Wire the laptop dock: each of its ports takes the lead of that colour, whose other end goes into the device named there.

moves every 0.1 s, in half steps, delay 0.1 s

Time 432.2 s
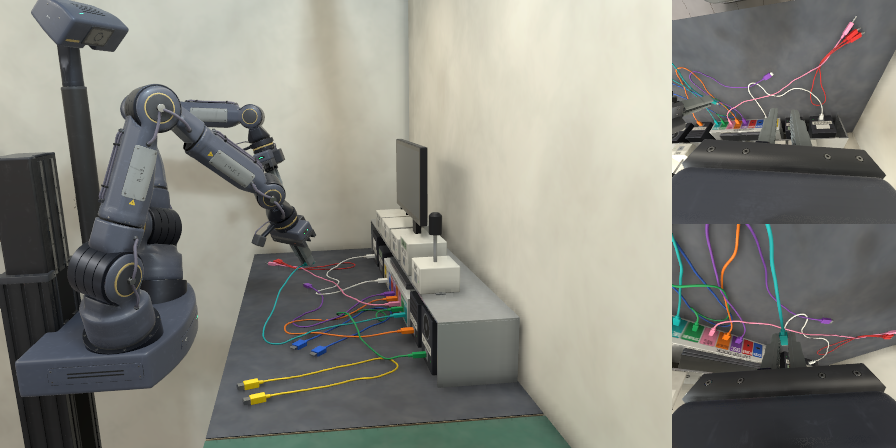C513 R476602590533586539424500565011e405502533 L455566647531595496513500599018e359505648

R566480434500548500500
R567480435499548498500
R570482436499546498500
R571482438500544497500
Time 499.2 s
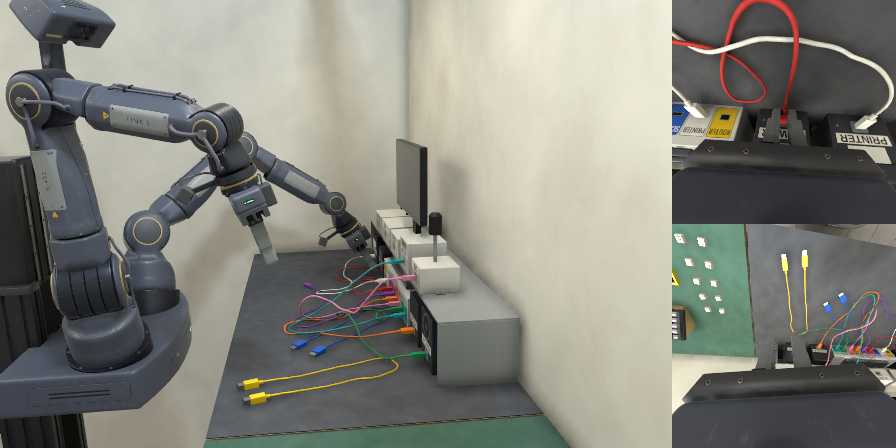C513 R468566474530595509471500596020e377496487 L522626653551586503494500600010e428533637

L495498496
L495498496
hold
hold
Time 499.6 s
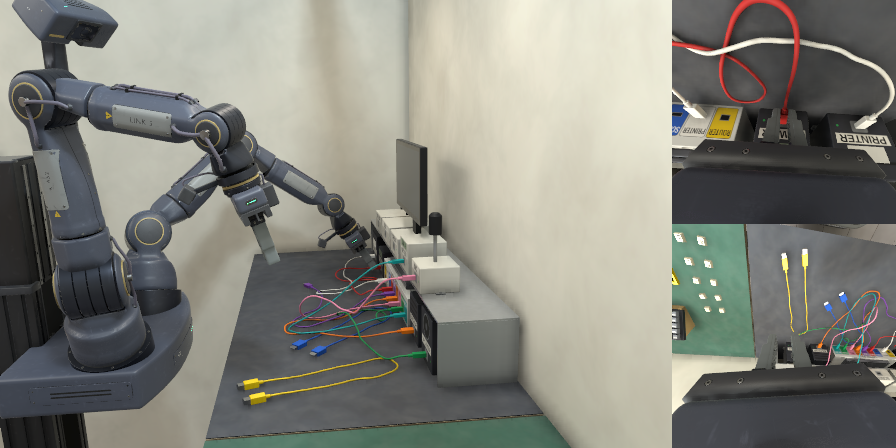C513 R469566474529595509471500596020e377496487 L522626653553585504494499600010e427532637

L498498497500502500510
L498498497500502500509
hold
L496498498
L491488494
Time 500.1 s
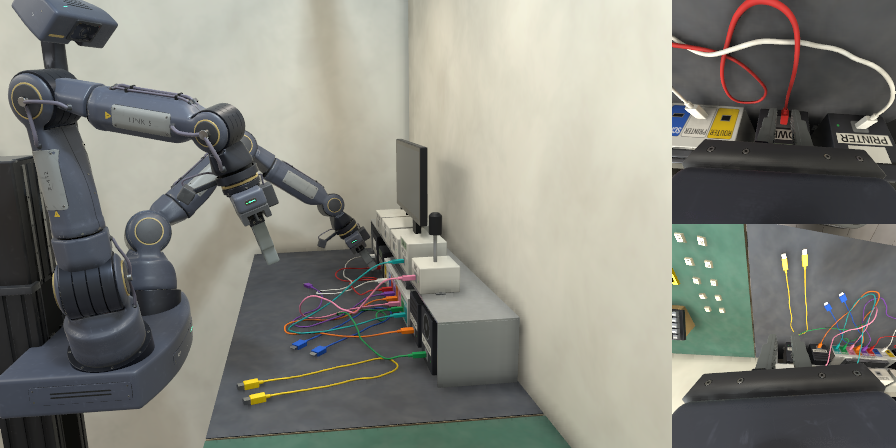C513 R469566474529595509471500596020e377496487 L521626653553585503494499600020e427532637

L482470485
L473456462500508500500
L463454433500522500500
L459464414500534500500
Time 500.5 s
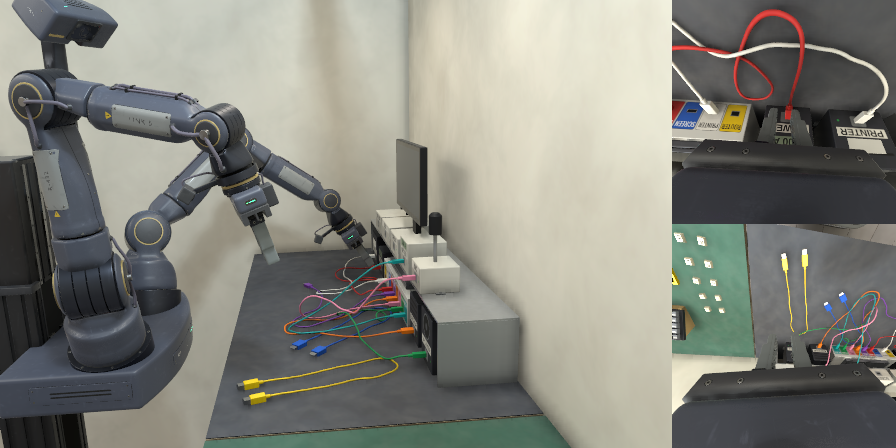C513 R469566474529595509471500596020e377496487 L518621649553585502496500600019e424527635

L460472406501542502500
L464482403500548503500
L467486405498552501500
L467490408498552501514
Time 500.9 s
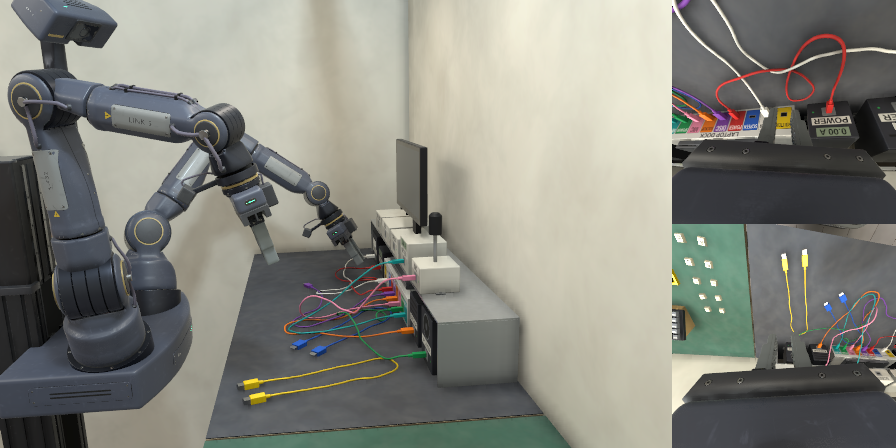C513 R469566474529595509471500596020e377496487 L511615630551585488525499597019e416521636

L467492408500554500500
L469494411500554500500
L469496414500554500500
L468498413501556502500
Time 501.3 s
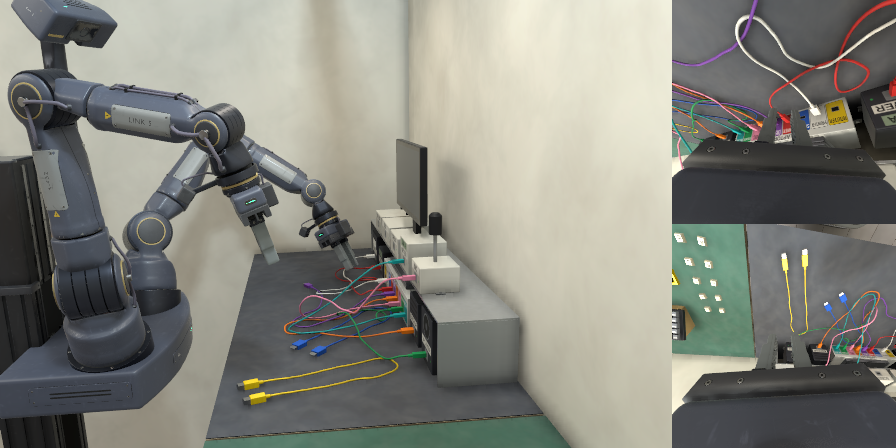C513 R469566474529595509471500596020e377496487 L505614614544585472555499584019e413522640

L467500415501554502500
L470498416498554501500
L468498417498556501500
L469500419500556500500
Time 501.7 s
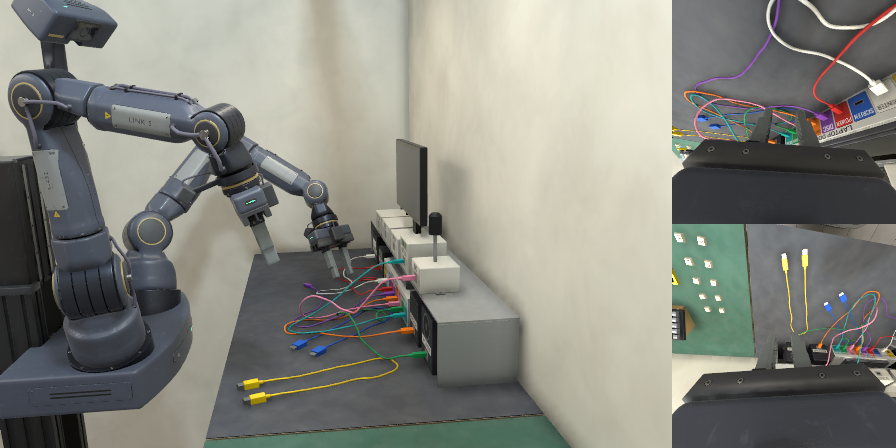C513 R469566474529595509471500596020e377496487 L498614594527586456586500551033e417525641

L468502420500556500500
L468502417501556502500
L468502420501554502500
L467500415500554500500
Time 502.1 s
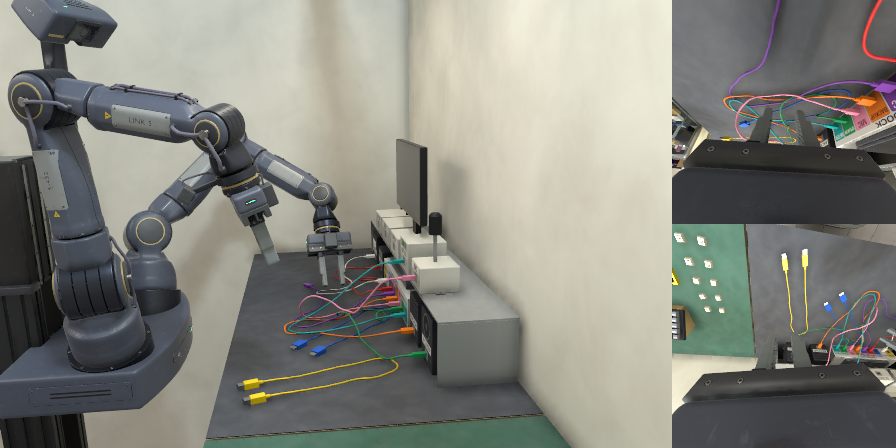C513 R469566474529595509471500596020e377496487 L492614577507586449599500513033e424530639

L466502417500554500500
L466504417502552499500
L466506414502552499500
L467506411500550500500
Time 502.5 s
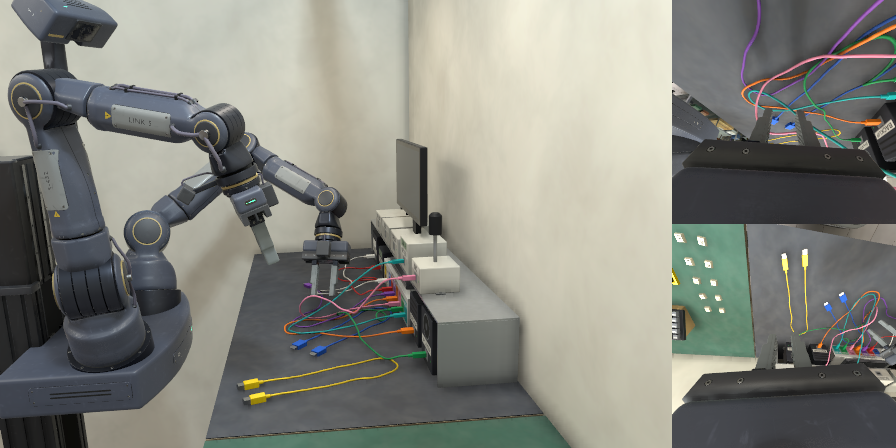C513 R469566474529595509471500596020e377496487 L485615560487586451597500474033e434535632

L465508409500548500500
L468510413500540500500
L472512422500530500500
L477516436500520500500
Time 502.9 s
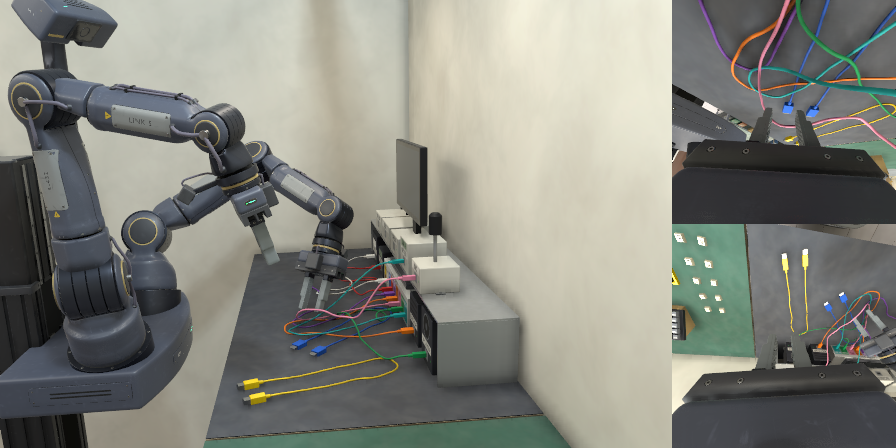C513 R469566474529595509471500596020e377496487 L478617541472587459583500444033e443540619

L483520456
L490518475
L495510489
hold
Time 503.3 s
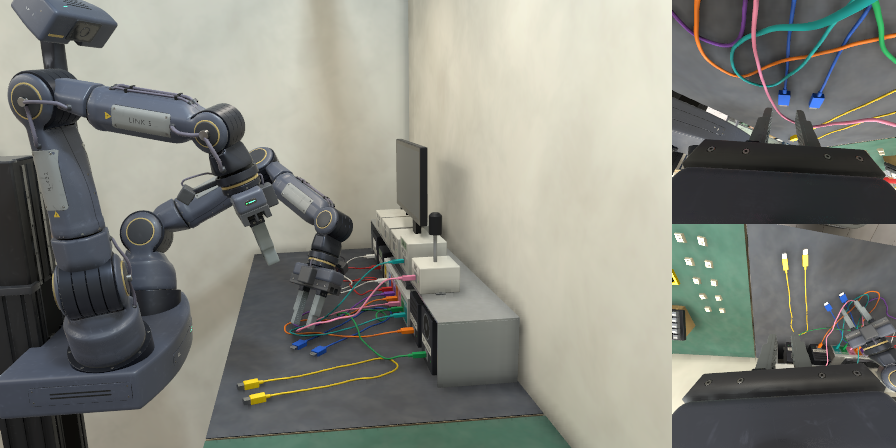C513 R469566474529595509471500596020e377496487 L475621531468587462577501437033e447543611

hold
hold
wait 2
L506496513
L517494524
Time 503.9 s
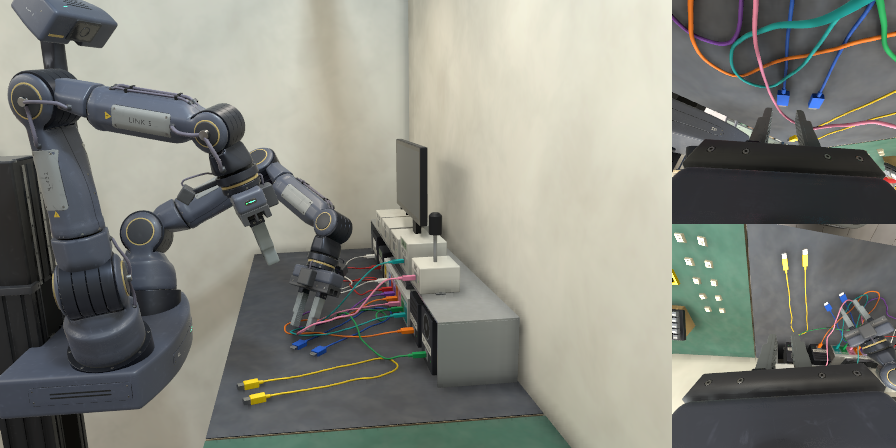C513 R469566474529595509471500596020e377496487 L475621531468587461577500437033e448544611

L526492533
L526494533
L524494534
L522494531
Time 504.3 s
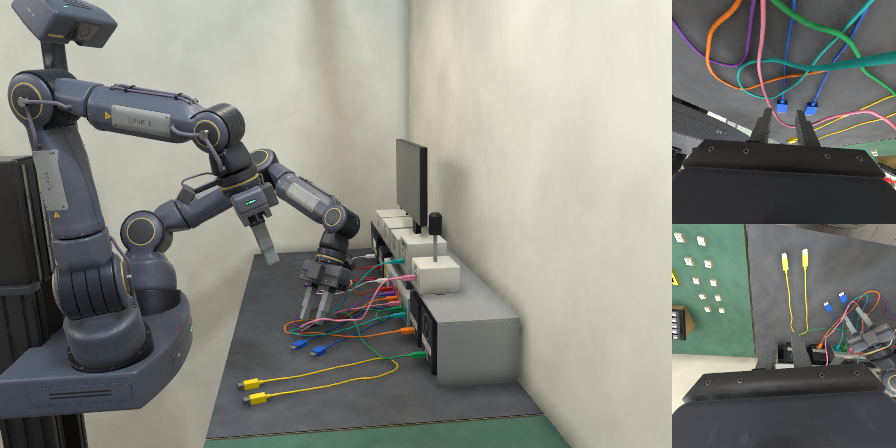C513 R469566474529595509471500596020e377496487 L479620536468586461578500437033e447544613

L518494526
L515496521
hold
L501498504
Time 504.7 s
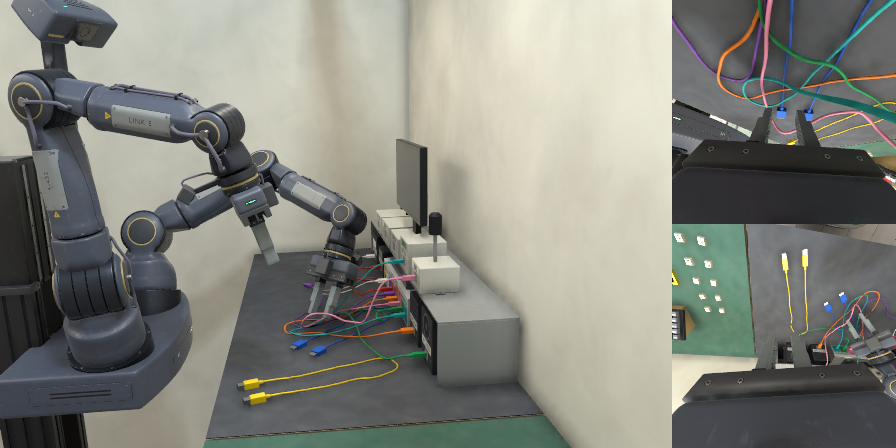C513 R469566474529595509471500596020e377496487 L484619542468586461578500437033e447545615

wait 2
L502488506
L507476510
L508470511
L508470511
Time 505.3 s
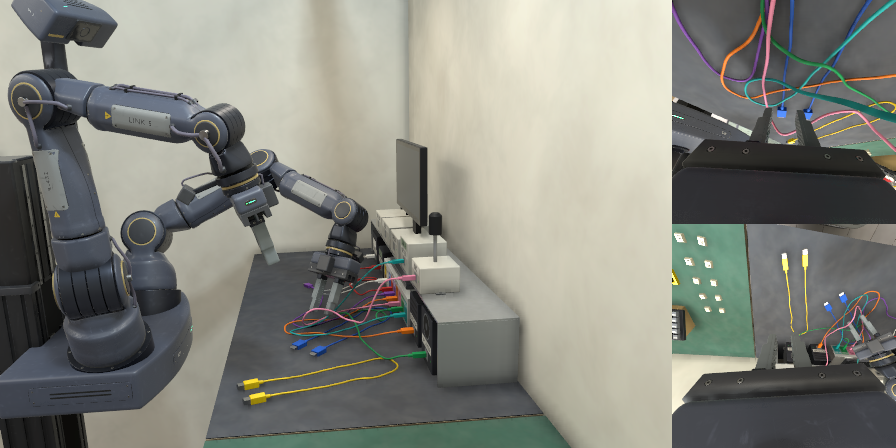C513 R469566474529595509471500596020e377496487 L485617543468587461578500437033e447545616

L507474510
L503478508
L494480495
L483482483
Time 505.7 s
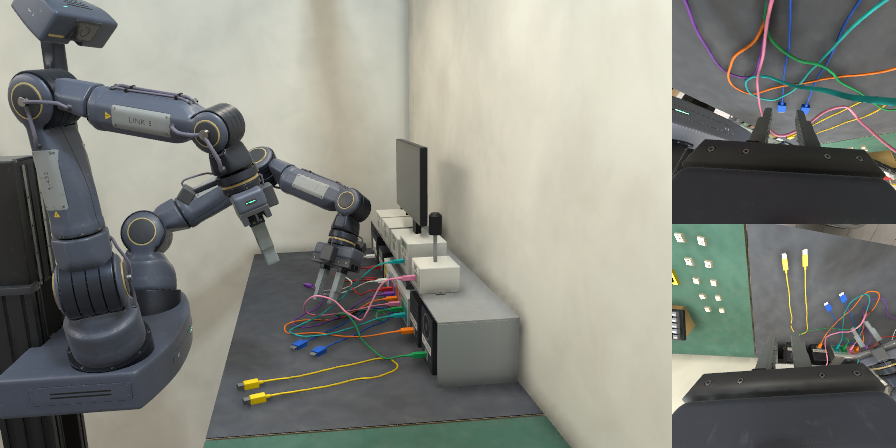C513 R469566474529595509471500596020e377496487 L487612545468587461578500437033e446543616

L470484468
L464488459
L459494456
L460504457
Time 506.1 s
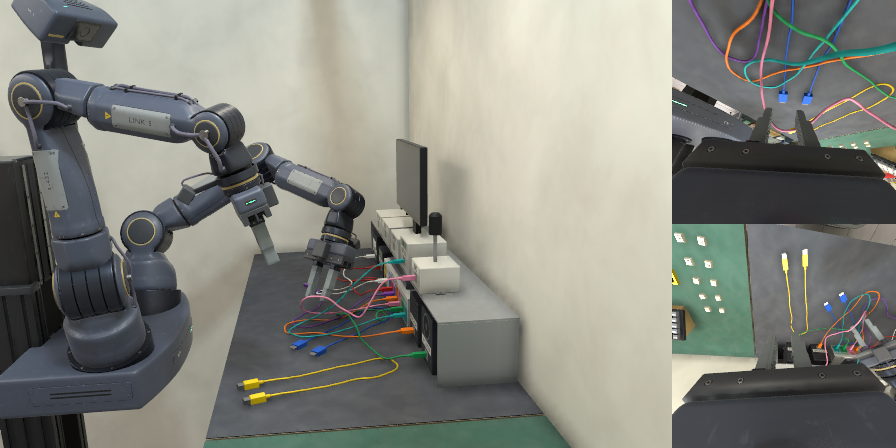C513 R469566474529595509471500596020e377496487 L483609541468587461577500437033e445540614

L465522464
L472536471
L481544484
L491542494
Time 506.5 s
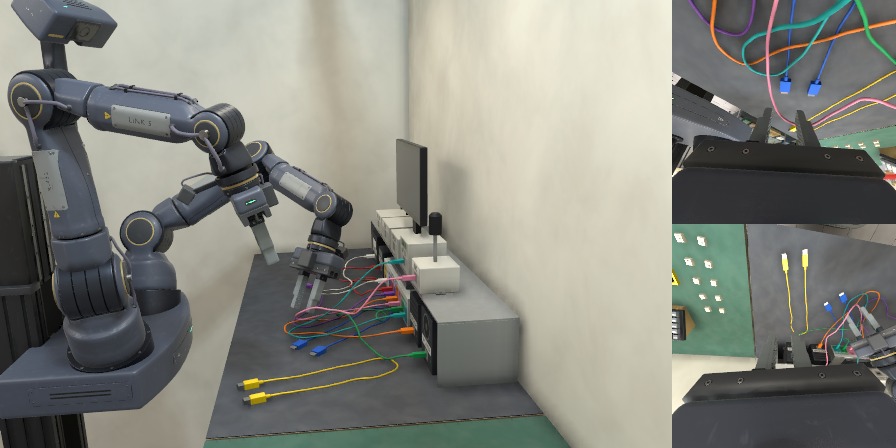C513 R469566474529595509471500596020e377496487 L475613531468587462577501437033e445539612

L496536498
L498526501
L500512503
hold
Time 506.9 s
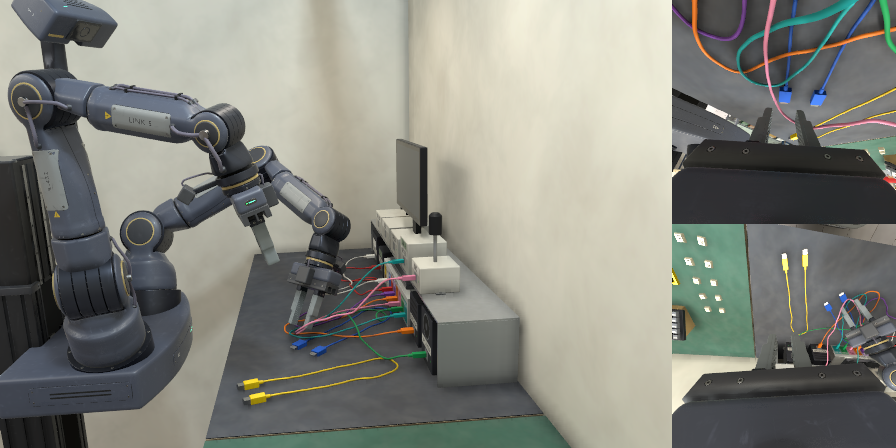C513 R469566474529595509471500596020e377496487 L474621530468587461578500437033e447543611

hold
L494490499507500493475
L490482500517500486500
L488478501522500482500e478454476
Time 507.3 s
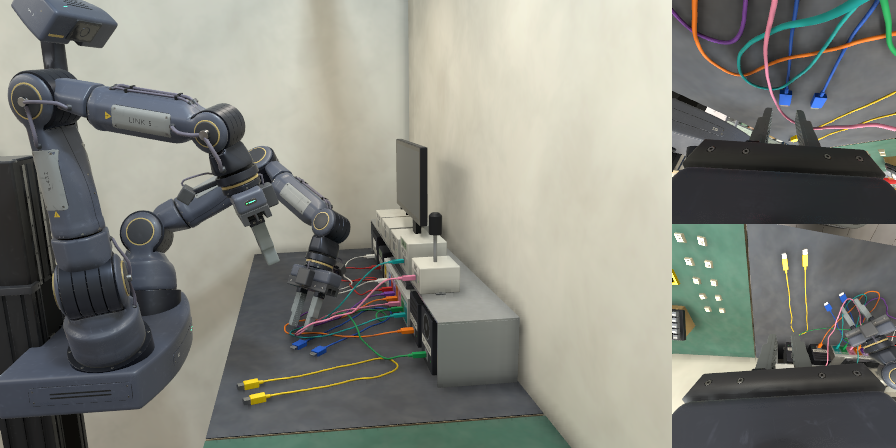C513 R469566474529595509471500596020e377496487 L474621531469588463578500437033e446541611

L490480503523500481500e479456473
L489480505525500480500e475454468
L491480504525500480500
L490480503527500479500
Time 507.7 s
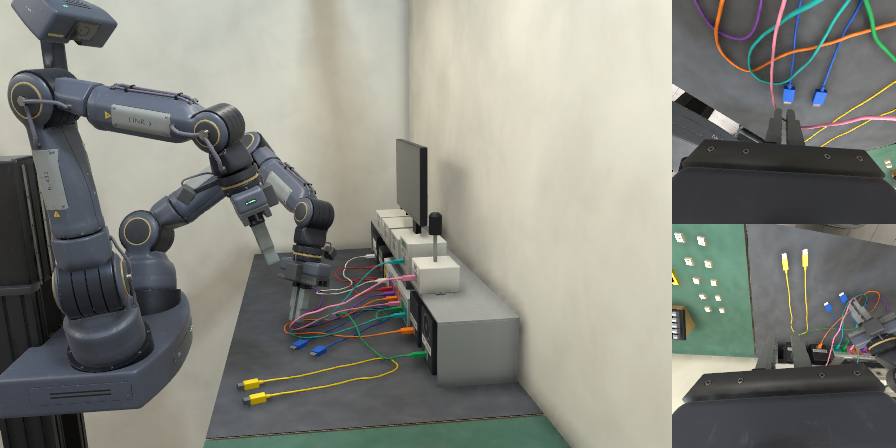C513 R469566474529595509471500596020e377496487 L472617531482596478578500437006e442532605

L491480504525500480500
L491480504525500480500
L491478504525500480500
L487476502523500481500
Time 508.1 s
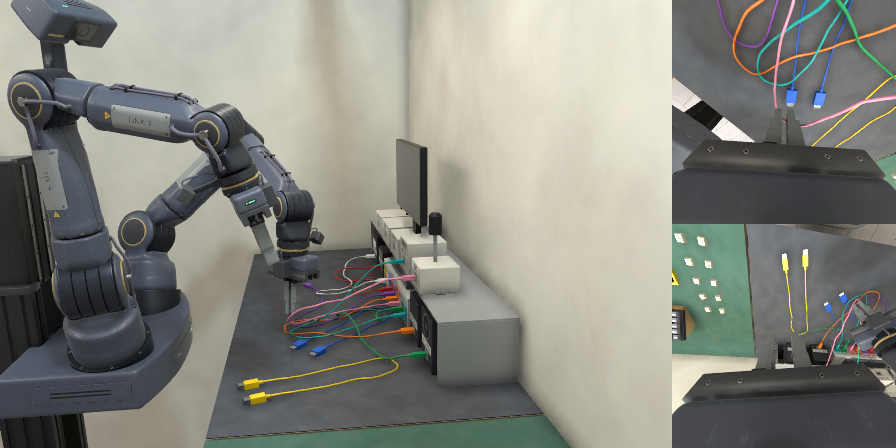C513 R469566474529595509471500596020e377496487 L470613532495600494578500437006e436523597

L487474502520500483500
L486474500514500488500
L484478499
L489486498
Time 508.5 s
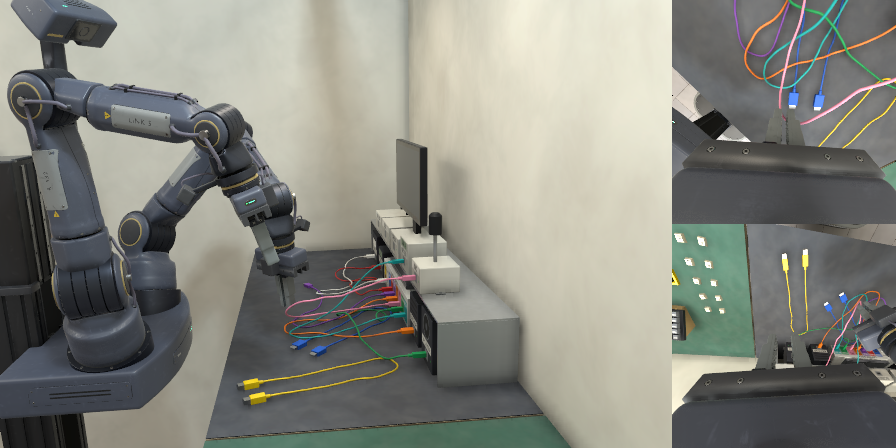C513 R469566474529595509471500596020e377496487 L468609532508599509578500437006e431518590

hold
hold
L497498502
L499498506
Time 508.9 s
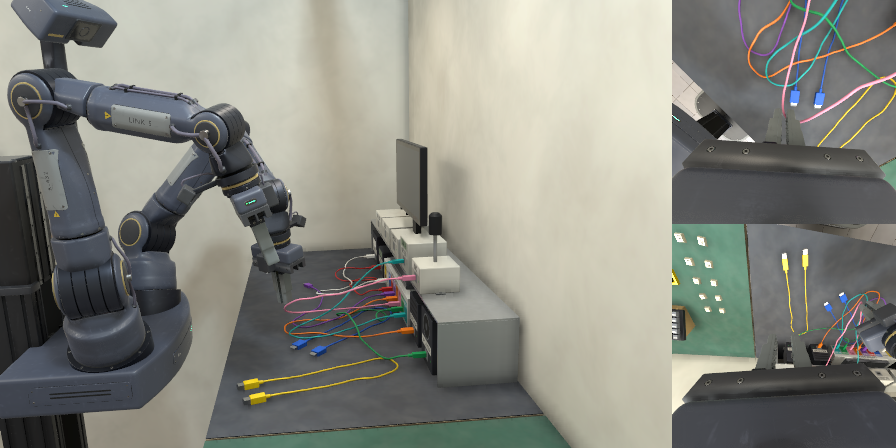C513 R469566474529595509471500596020e377496487 L467606531509599511578500437006e430517590

L510502517505500497500
L521508534510500493500
L531510547514500488500
L535510553515500487500
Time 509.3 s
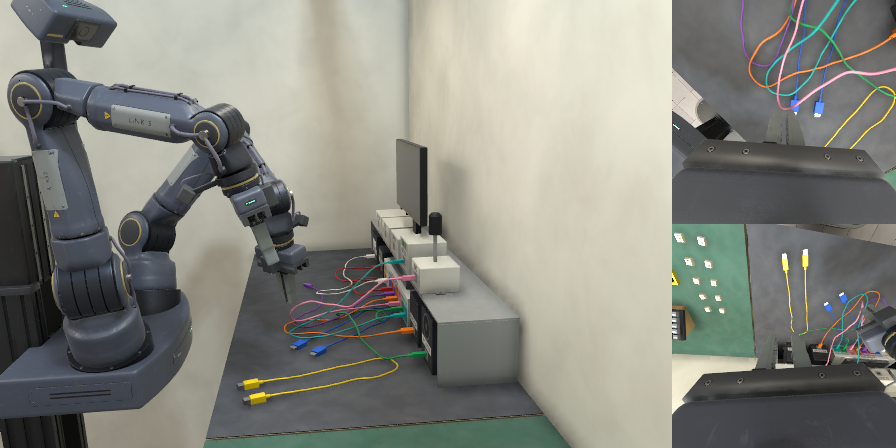C513 R469566474529595509471500596020e377496487 L470608536512598515578500437006e430517590

L536510555517500486500
L535510553518500485500
L535510549517500486500
L531508544513500491500
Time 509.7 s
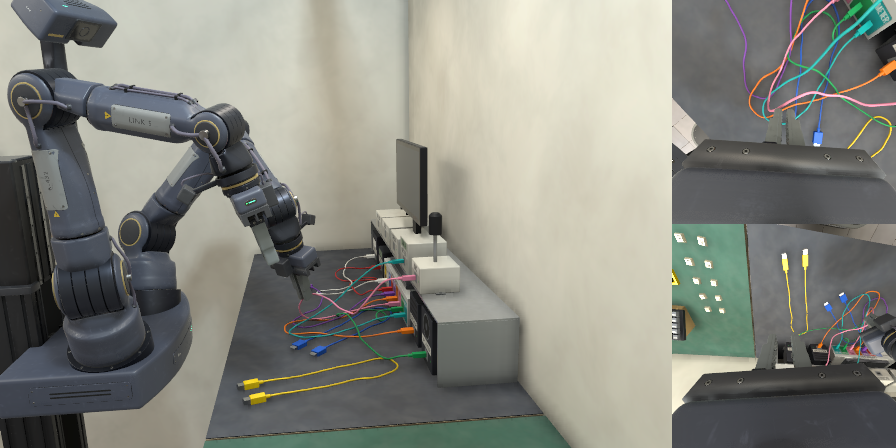C513 R469566474529595509471500596020e377496487 L477610546521594526578500437006e429517590

L525508539508500494500
L519506531
L509502516
hold
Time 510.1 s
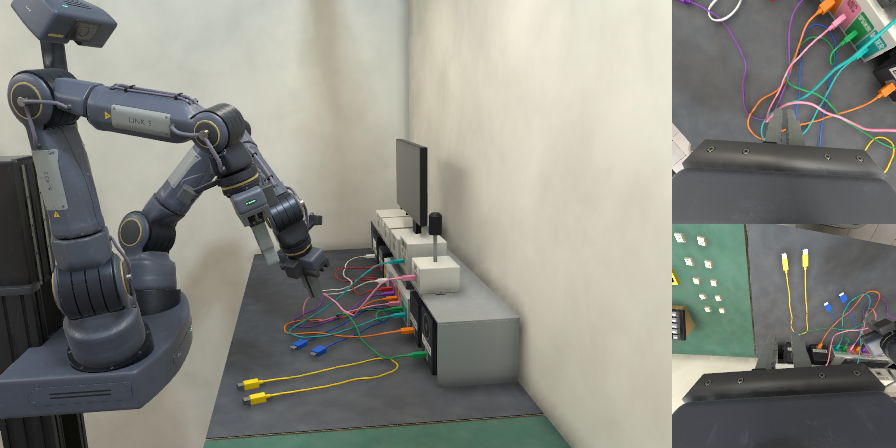C513 R469566474529595509471500596020e377496487 L483612554525592532578500437006e430518591

hold
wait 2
L494502487493500505500
L488504472485500510500
L486506466480500517500
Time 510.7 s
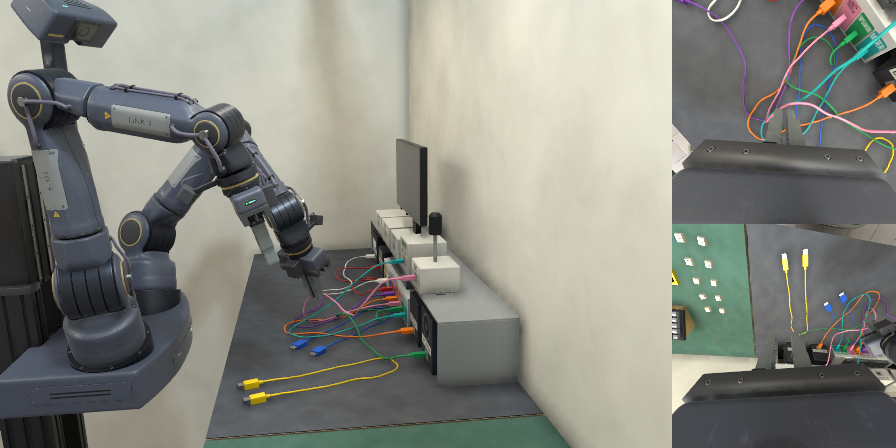C513 R469566474529595509471500596020e377496487 L483612553524592530578500437006e430518591

L486506466475500520527
L485506469473500521500
L486506470473500521500
L488506472473500521500
